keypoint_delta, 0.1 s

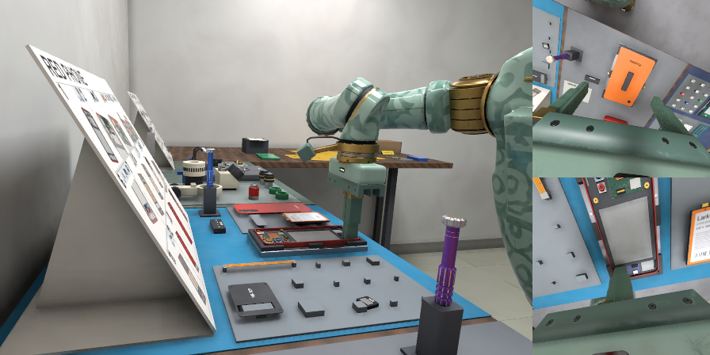R 152 196 611, 0 100 0, -26 0 96, 0. L 232 -14 150, 0 100 0, 40 0 -91, 110. Base. Camera 221, 1 18 98, 100 -5 0

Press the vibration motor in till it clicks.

R500498500499500500499500500 L500500500 B500500500
